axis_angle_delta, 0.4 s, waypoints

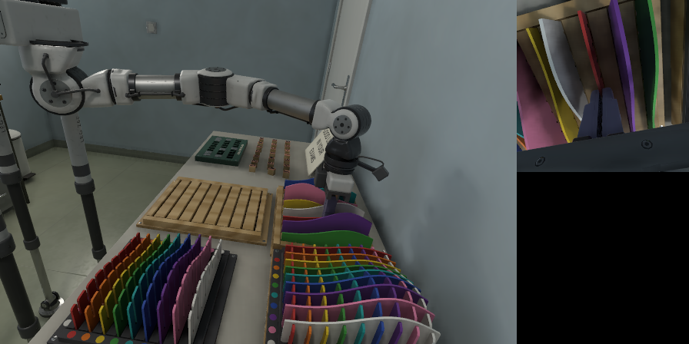R 899 -70 40, 0 0 -100, 0 -100 0, 2. Base. Camera 768 -636 397, -6 90 -43, 99 11 10

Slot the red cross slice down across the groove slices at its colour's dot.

position: -1.2 -0.5 7.6; gripper: 0.0
base: 0.0 0.0 0.0
